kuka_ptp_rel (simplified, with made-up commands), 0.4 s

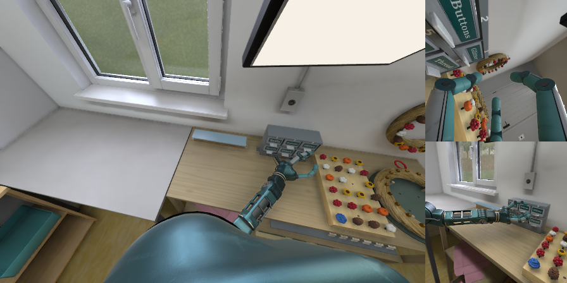R joints 65 12 79 32 -12 12, 293 -563 155, 5 -94 33, -73 19 65, 60, tips 0 -38 153, 33 19 152, -33 19 153. Torso joints 652. Base. Camera 101 -25 741, 59 -21 -78, -33 -94 0

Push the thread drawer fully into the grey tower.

PTP_REL {A1 5.16, A2 -1.29, A3 -0.52, A4 15.14, A5 -1.85, A6 -43.18}
GRIP(60.2)
